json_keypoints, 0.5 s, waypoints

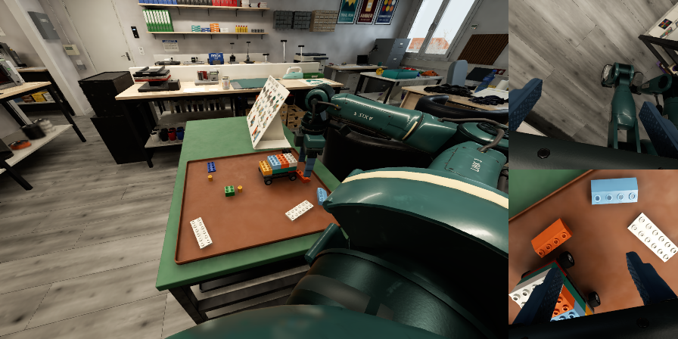R 305 -492 970, 0 1 -100, -71 71 0, 72. L 271 331 1023, 1 0 -100, 1 -100 0, 110. Base. Head -44 37. Camera 92 -60 1297, 57 -55 -60, -69 -72 0
{"right": {"points": [304.6, -493.1, 1089.6, 337.4, -525.2, 969.5, 272.0, -459.8, 969.8]}, "left": {"points": [270.2, 331.9, 1143.5, 271.8, 266.4, 1023.8, 270.7, 396.4, 1023.2]}, "base": [0.0, 0.0, 0.000], "head": [-0.766, 0.649]}

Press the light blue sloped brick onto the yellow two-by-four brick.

{"right": {"points": [230.1, -501.6, 1045.8, 255.6, -538.9, 925.4, 202.8, -463.0, 926.2]}, "left": {"points": [270.3, 331.9, 1143.2, 272.0, 266.4, 1023.5, 270.9, 396.4, 1023.0]}, "base": [0.0, 0.1, 0.000]}
